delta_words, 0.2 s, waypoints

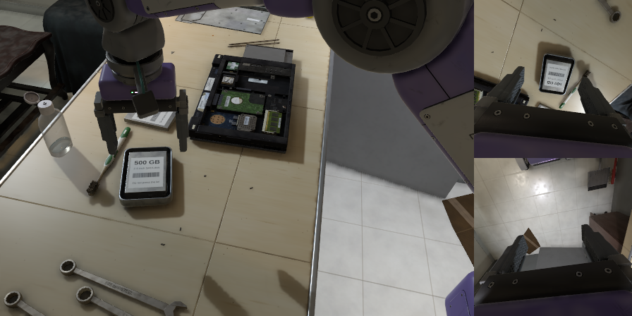R 574 297 512, 0 100 0, -98 0 21, 94. L -115 411 435, 0 100 -2, -99 0 -11, 94. Camera 553, 4 71 70, 100 -5 0

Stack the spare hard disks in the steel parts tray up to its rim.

L right 12 up 28 near 8 tipaway 0
